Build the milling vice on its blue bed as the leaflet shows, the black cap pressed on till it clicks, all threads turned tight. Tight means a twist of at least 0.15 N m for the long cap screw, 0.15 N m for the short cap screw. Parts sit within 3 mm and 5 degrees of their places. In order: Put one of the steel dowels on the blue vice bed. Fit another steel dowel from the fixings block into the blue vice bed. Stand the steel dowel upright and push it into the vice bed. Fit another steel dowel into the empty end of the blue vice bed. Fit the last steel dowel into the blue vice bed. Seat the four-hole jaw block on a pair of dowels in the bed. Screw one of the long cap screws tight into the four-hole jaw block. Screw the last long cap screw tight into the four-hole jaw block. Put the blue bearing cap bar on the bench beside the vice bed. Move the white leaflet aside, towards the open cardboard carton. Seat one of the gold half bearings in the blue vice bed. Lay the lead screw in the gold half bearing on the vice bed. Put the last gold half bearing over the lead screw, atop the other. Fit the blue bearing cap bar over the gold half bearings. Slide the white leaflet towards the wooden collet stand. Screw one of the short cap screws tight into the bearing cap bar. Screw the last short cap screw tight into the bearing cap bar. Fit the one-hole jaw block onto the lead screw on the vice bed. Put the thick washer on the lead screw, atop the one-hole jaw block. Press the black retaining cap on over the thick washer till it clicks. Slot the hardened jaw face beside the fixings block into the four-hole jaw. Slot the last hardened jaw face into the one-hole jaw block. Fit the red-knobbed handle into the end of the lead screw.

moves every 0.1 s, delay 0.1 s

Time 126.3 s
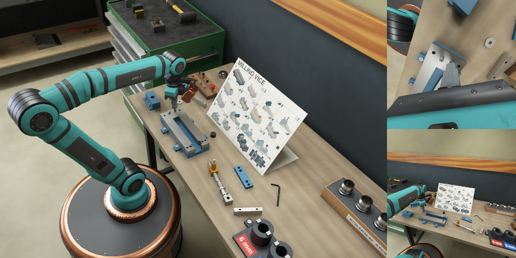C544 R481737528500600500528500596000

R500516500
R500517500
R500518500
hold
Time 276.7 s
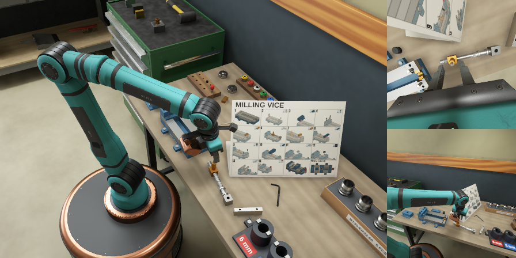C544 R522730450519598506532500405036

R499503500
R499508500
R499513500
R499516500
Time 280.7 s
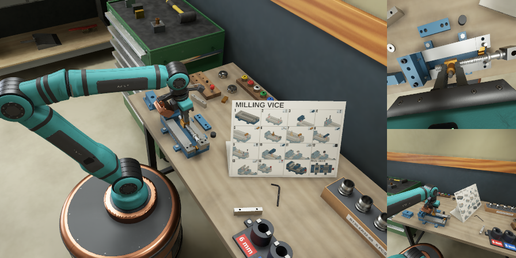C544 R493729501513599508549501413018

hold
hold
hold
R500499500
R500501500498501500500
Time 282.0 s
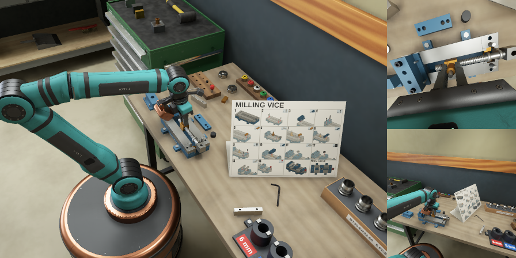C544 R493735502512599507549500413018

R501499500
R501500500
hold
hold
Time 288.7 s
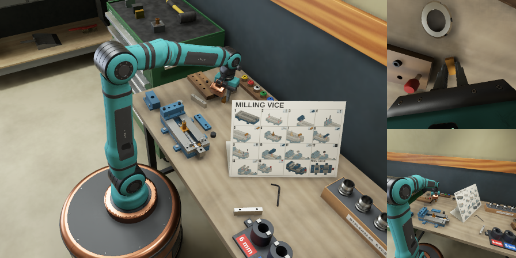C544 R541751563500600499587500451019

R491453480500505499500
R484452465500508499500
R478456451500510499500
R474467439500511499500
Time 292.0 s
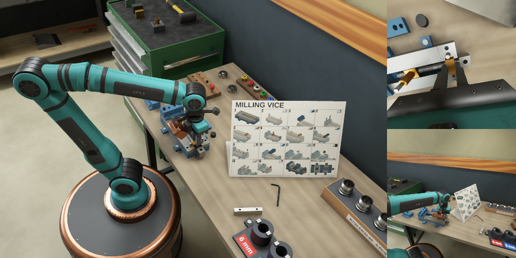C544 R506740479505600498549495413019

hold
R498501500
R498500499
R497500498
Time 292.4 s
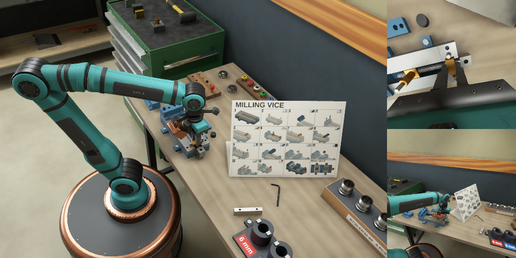C544 R505741479506600498549495413019

R498500498
R499500498
R499501499
hold
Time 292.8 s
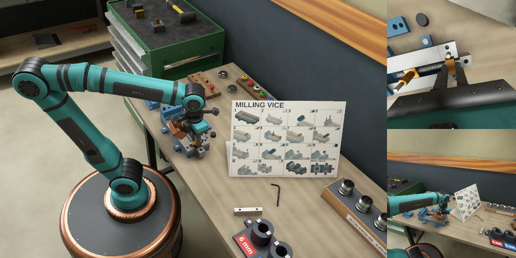C544 R505741479506600498549496413019

hold
hold
R500502499501501502500
R500504499501501503500
R500505499501500505500
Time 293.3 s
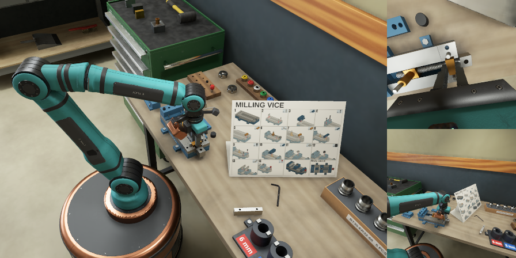C544 R505741479505600498549496413019

R500504500501500505500
R500503500
hold
hold
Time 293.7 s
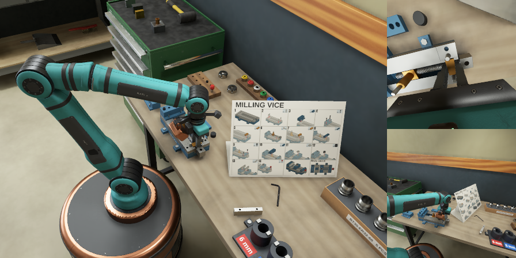C544 R505743479500600500549500413019

R500500500500500500510
R500500500500500500504
hold
R500499499
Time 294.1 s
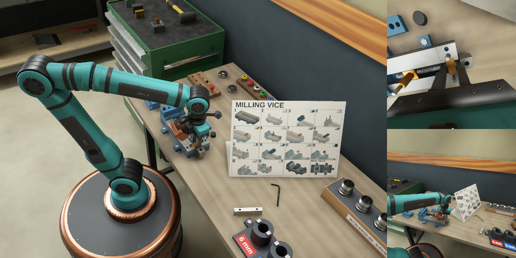C544 R505743479499600500549500413023

hold
hold
R499490501500498500500
R500481504500494500500
R501473514500483500500
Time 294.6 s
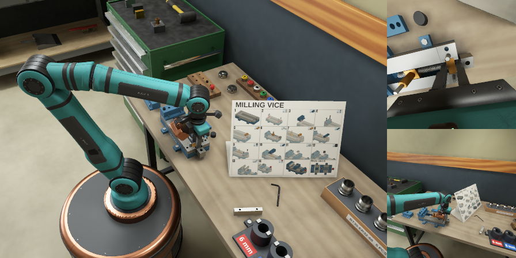C544 R505742479499600500550500413023

R504473526500471500500
R506478540500458500500
R508485551500449500500
R509492557501444500500
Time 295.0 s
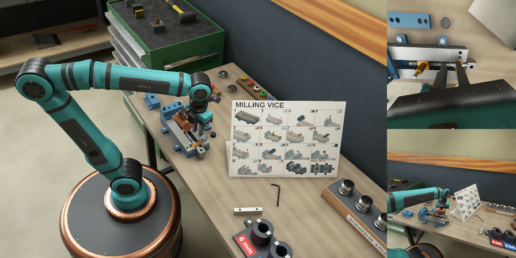C544 R507734488499600499576500435023

R509498559501442500525
R509504559501441500500
R509510558501441500500
R508519552501446500500
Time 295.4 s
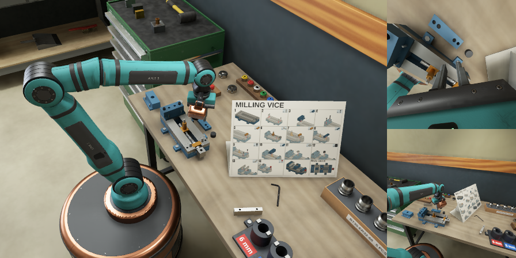C544 R511733507500600499600500496023

R506527543501453500500
R504530528501467500500
R501528515501479500500
R500518506
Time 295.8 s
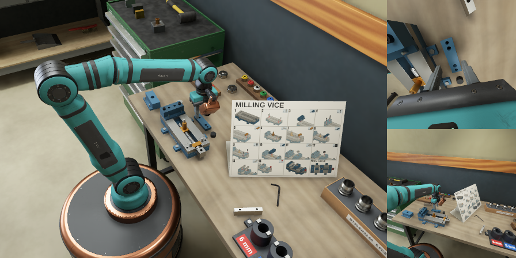C544 R513742521500600499589501545048

R499509502501496500500
hold
hold
hold
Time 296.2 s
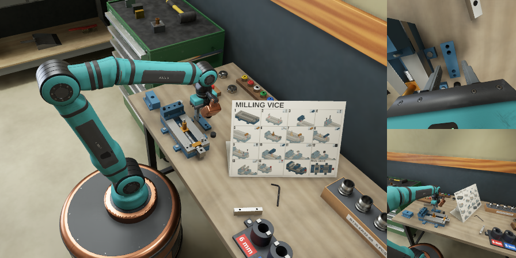C544 R513745522500600500587500550048

R499506499
R500513499
R500519499
R500520499
R499515500
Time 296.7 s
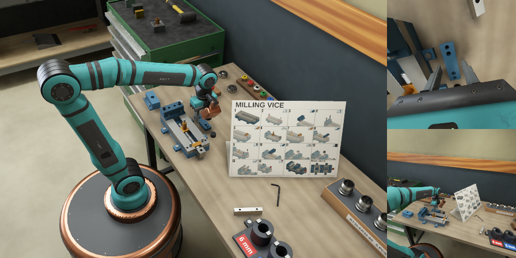C544 R513749522500600500587500550048

R499509500
R499504500
hold
hold
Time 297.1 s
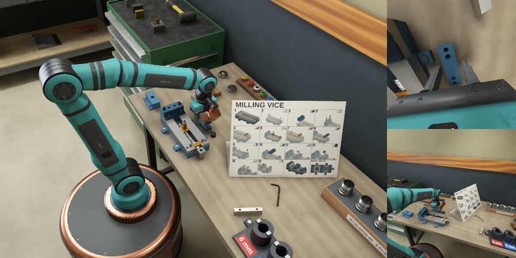C544 R513753522500600500587500550048

R499499499500500500460
R499499499500500500460
R499499499500500500462
hold
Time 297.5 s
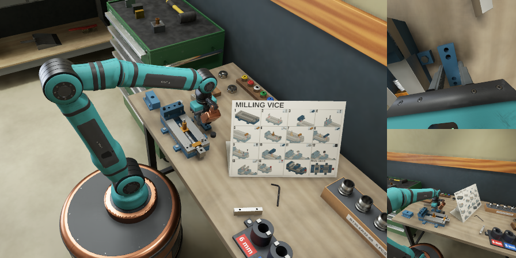C544 R513753522500600500587500550032

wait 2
R499489500500501500500
R500479498500504500500
R499462493500514500500
R497451485500526500500
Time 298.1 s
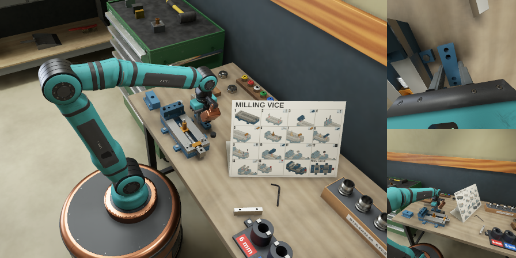C544 R513750521500600500588500548032

R494449472500540500500
R492455459500550499500
R491467448500556500500
R490477442500558500500
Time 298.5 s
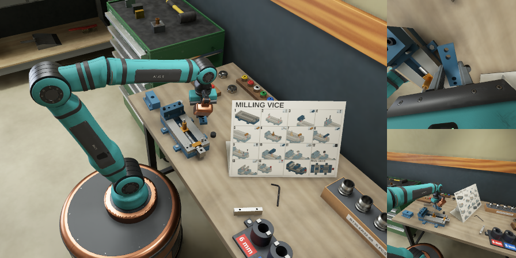C544 R511735512500600500600500504032

R489486438499559500500
R488492437499559500500
R489499439499555500500
R490504445499548500500
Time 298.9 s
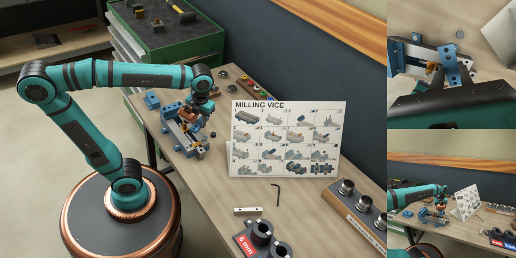C544 R508730492500600501581500441032

R493511460499535500500
R495514475499523500500
R497512488
R499506495500505500500
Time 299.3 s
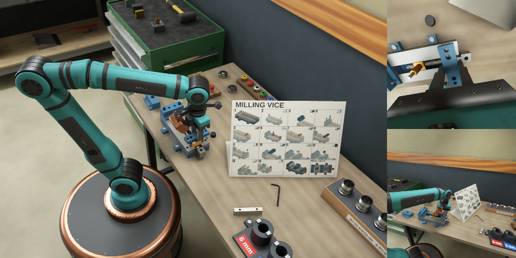C544 R505734479500600500552500414032

R499501498
hold
hold
R499501500
R500504500500500501500
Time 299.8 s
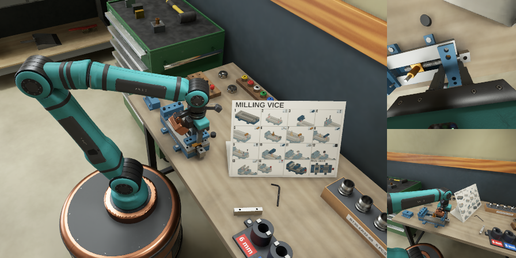C544 R505735479500600500549500413032

R500507500
R500507500
R499505499
hold
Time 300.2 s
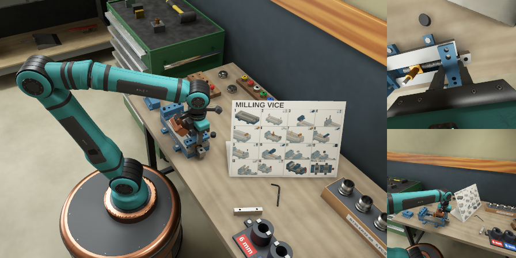C544 R505737479499600500549501413032

hold
hold
R500504499
R500509499
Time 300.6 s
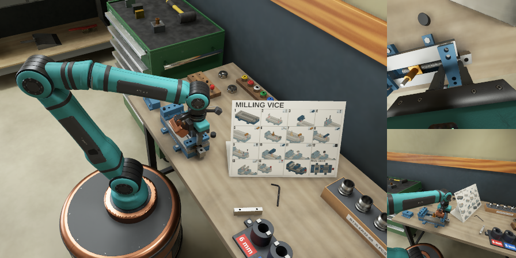C544 R505738479499600500549501413032

R500511499
R499508499
R499504499
hold
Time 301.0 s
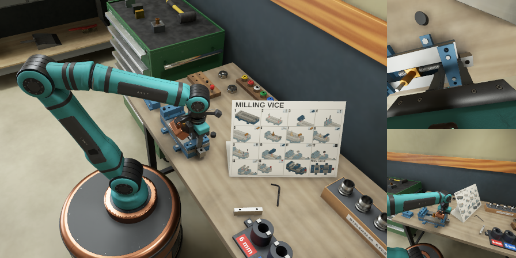C544 R505742479499600500549501413032

hold
R500500500500500500510
hold
hold
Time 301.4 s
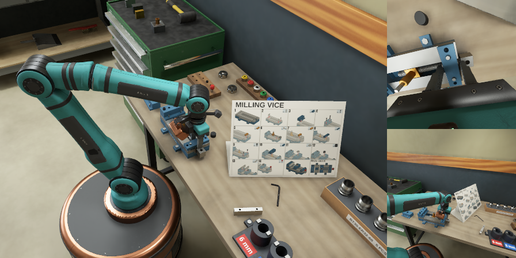C544 R505742479500600500549500413042

R499499499
hold
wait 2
R499489500
R499477500500498500500
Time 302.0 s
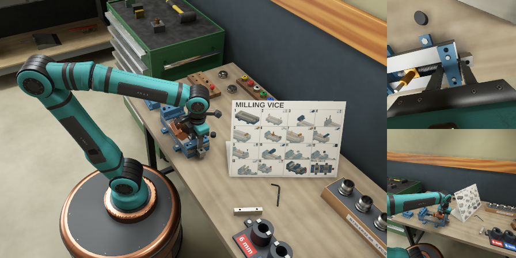C544 R505742478499600500549501413042

R499459501500494502500
R498445504501488503500
R498433509501479506500
R498427513501471508500
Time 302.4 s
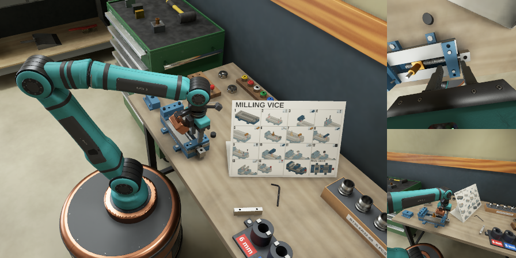C544 R505731479498600500554501416042

R500425518500464510500
R503425521499459512492
R510427524497453513500
R517430524494448514500
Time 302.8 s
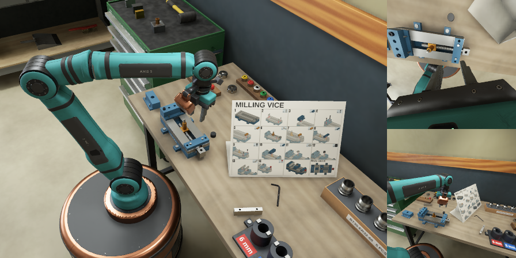C544 R505707484488599498581508441034

R529436522492444514500
R539443519489442513500
R551453513487441511500
R560462508485441509500
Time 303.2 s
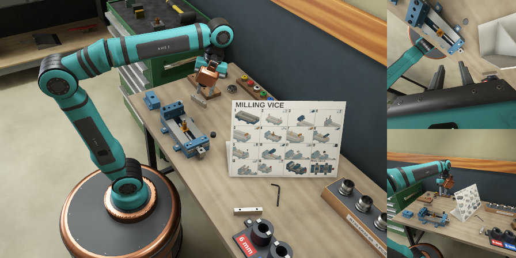C544 R513685491480596479598520497034

R569472501484441506500
R575479496483441503500
R581487491483441499500
R584494488484442496500
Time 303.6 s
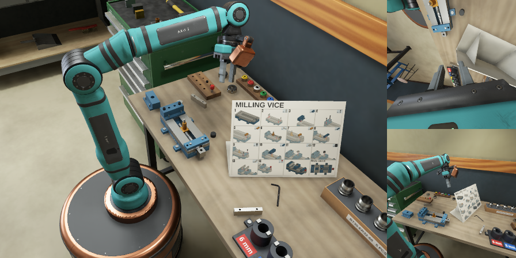C544 R535674493496589454578532554034

R586502486485444493500
R584509486487447492500
R577516486489452491500
R567522488492458491500
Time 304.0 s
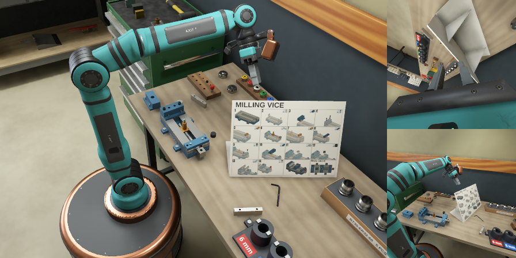C544 R563674488532580448534541585034

R550524489494470492500
R533522492497481494500
R517515495499490496500
hold
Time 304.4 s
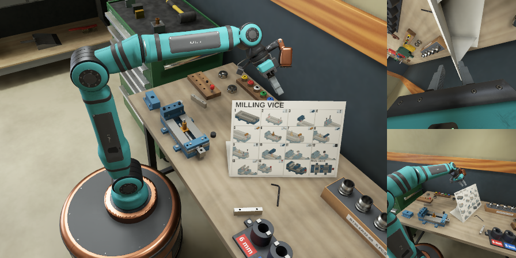C544 R582682485556573459503547588034

hold
hold
hold
R504504497
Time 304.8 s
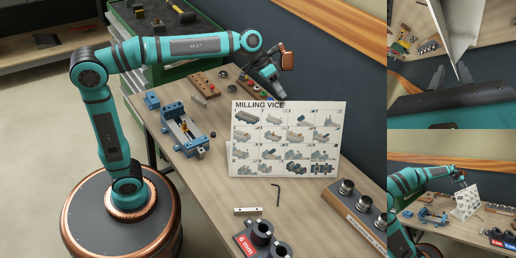C544 R584684484559571462500547588034

R507509494
R511513492
R511514492
R512514492
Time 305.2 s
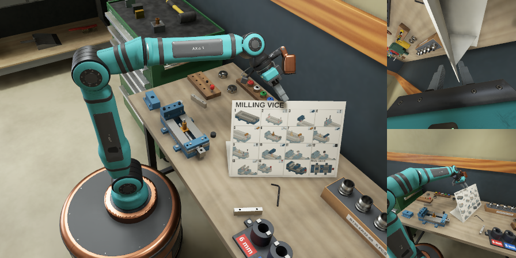C544 R586687482559571462501547588034

R511513492
R507509494
R503504497
hold
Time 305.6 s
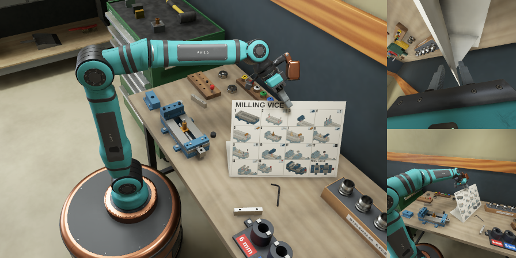C544 R590691480559572462501547588034

R499499500500500500466
hold
hold
hold
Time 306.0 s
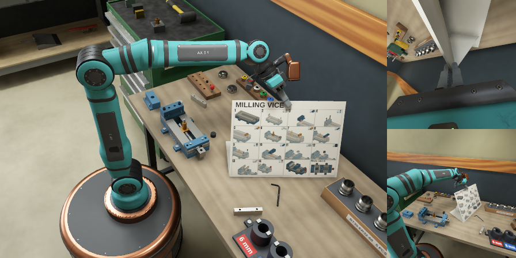C544 R590692480559571462501547588003

R499499501500500500500
hold
hold
hold
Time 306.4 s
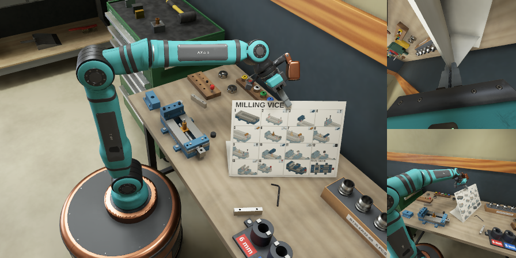C544 R590691480559571461501548588003

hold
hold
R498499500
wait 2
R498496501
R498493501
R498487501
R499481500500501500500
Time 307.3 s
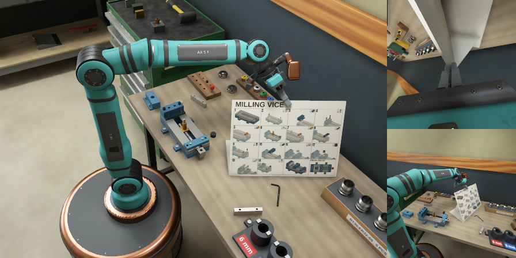C544 R590691480558571461501547588003

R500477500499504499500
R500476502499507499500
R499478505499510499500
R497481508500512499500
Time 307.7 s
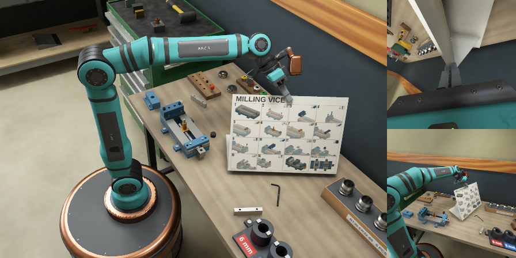C544 R590685480557572459504547588003

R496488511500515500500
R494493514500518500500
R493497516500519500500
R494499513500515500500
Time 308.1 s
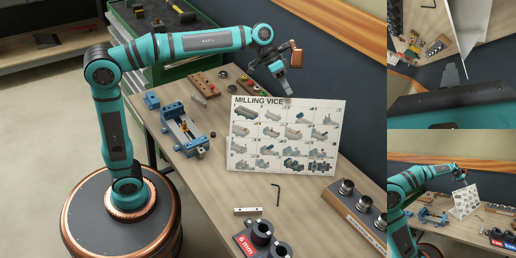C544 R589680483550571451518547586000

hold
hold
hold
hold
